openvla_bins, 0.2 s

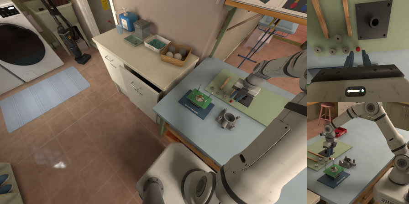R 506 -26 687, 0 53 85, 72 58 -37, 25. Base. Camera 626, 0 -53 -85

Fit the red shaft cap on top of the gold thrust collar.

129 131 133 128 128 128 58 128 128 128
